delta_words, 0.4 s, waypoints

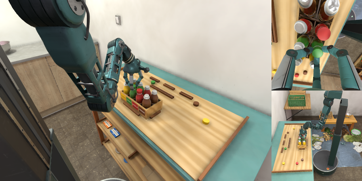R -33 436 680, 0 100 -1, -91 -1 -42, 26, tips 0 -21 152, 21 12 153, -17 10 152. Base. Camera 577, -2 57 82, 100 4 0

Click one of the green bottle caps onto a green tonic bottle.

R down 2 tipaway 1 close 1t500499500i501500500m499500500 B500500500
